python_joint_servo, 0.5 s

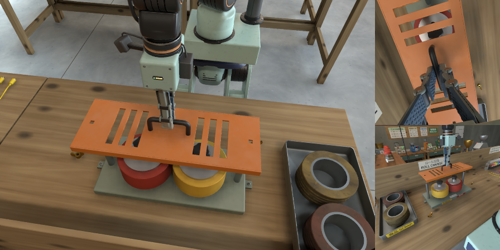R joints 28 24 27 90 -11 68 -89, 534 -67 282, 2 0 -100, -100 0 -2, 11. Torso joints 387. Base. Camera 909 30 729, -63 -9 -77, -15 99 1
arm.servo_j([0.494, 0.418, 0.479, 1.577, -0.198, 1.179, -1.552])
arm.gripper.move(0.011)
torso.move(0.387)
base.move(0.000, 0.000, 0.000)

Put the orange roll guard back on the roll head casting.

arm.servo_j([0.501, 0.418, 0.471, 1.667, -0.203, 1.097, -1.548])
arm.gripper.move(0.000)
